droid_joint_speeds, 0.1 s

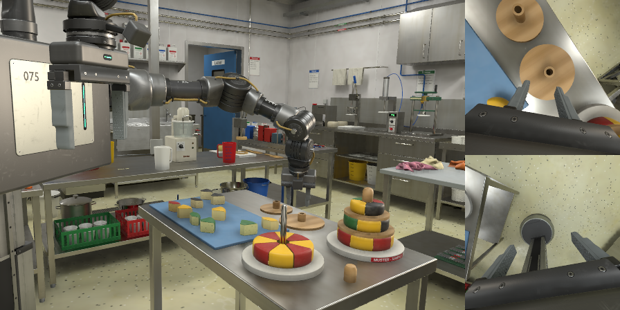R joints 132 30 -92 137 -74 39 -158, 346 -171 382, 0 0 -100, 0 -100 0, 110. L joints 95 48 -127 60 -68 0 18, 548 633 89, -2 35 -94, 100 5 0, 50. Torso joints 804. Base. Camera 680 -618 439, -28 95 -15, 96 29 2

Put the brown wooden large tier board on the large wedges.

[-0.17, 0.00, -0.04, 0.16, 0.08, -0.23, 0.15, 0.00, -0.61, -0.16, 0.40, -0.91, 0.19, 0.07, -0.56, 0.54, 0.083, 0.000, 0.000, 0.00]
